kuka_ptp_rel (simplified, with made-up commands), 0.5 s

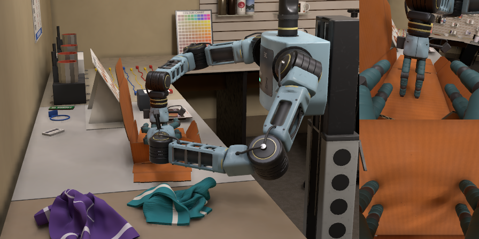R joints 80 35 -93 100 81 -83 -24, 458 -104 15, 1 0 -100, 0 100 0, 104, tips 19 -60 131, 19 60 131, -19 60 131, -19 -60 131. L joints 27 41 -41 94 -44 59 -171, 451 37 108, -2 -100 -2, -99 1 15, 79, tips 19 49 133, 19 -46 134, -19 -47 134, -19 46 134. Torso joints 649. Base. Camera 458 1659 575, -4 -96 -26, -100 4 -2

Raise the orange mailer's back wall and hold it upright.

R: PTP_REL {A1 0.03, A2 -0.05, A3 0.03, A4 -0.10, A5 0.06, A6 -0.05, A7 -0.06}
R: GRIP(100.4)
L: PTP_REL {A1 -5.33, A2 -5.96, A3 8.37, A4 -1.18, A5 -8.38, A6 4.73, A7 -1.23}
L: GRIP(81.5)
L: SET_thumb({thumb_x 0.0, thumb_y 12.2, thumb_z -1.4})
L: SET_index({index_x 0.0, index_y -23.2, index_z -0.9})
L: SET_middle({middle_x 0.0, middle_y -34.7, middle_z -5.1})
L: SET_ring({ring_x 0.0, ring_y 37.2, ring_z -5.0})
